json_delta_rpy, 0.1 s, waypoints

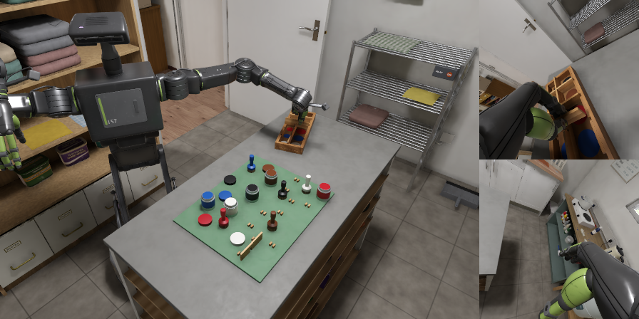R 410 -270 381, 0 0 -100, 100 0 0, 96, tips 15 -12 123, 21 106 124, 4 106 125, -13 107 122, -28 104 102. L 116 772 89, -14 0 -99, 81 -57 -12, 0, tips 15 -39 124, 24 -52 126, 7 -54 125, -10 -43 56, -22 -42 51. Base. Camera 1272 53 908, -74 26 -62, 34 94 0

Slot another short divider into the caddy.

{"right": {"position": {"x": -0.1, "y": -0.1, "z": 0.0}}, "left": {"position": {"x": 0.5, "y": -0.2, "z": -2.5}, "rotation": {"roll": 0.0, "pitch": 0.0, "yaw": -0.1}, "thumb": {"thumb_x": 6.6, "thumb_y": -36.0, "thumb_z": -20.0}, "index": {"index_x": -5.6, "index_y": 19.6, "index_z": -9.8}, "middle": {"middle_x": -2.0, "middle_y": 17.7, "middle_z": -10.1}, "ring": {"ring_x": 0.5, "ring_y": 1.2, "ring_z": 1.2}, "little": {"little_x": 0.3, "little_y": -0.1, "little_z": 0.1}}, "base": {"forward": 0.0, "left": -0.1, "turn_left": 0.0}}
